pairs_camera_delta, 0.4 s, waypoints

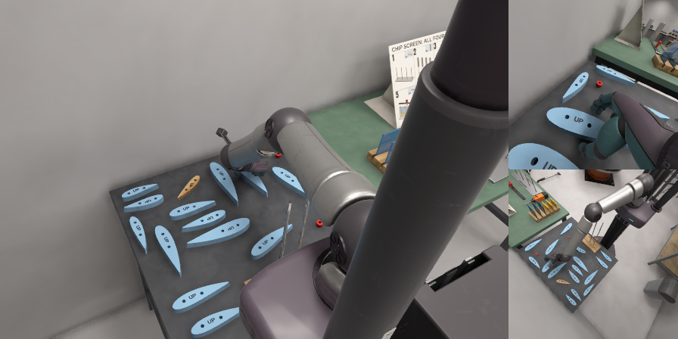R -23 3 1432, -23 46 86, 82 -38 43, 65, tips 15 7 124, 24 87 125, 6 87 125, -10 41 66, -22 39 60. Base. Camera 1041, 4 -71 -71

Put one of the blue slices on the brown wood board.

position x=+0 y=+10 z=+10 grip=+1 thumb thumb_x=+0 thumb_y=-1 thumb_z=+0 index index_x=+0 index_y=+0 index_z=+0 middle middle_x=+0 middle_y=+0 middle_z=+0 ring ring_x=+0 ring_y=+0 ring_z=+0 little little_x=+0 little_y=+0 little_z=+0 | base forward=+0 left=+0 turn_left=+0.0
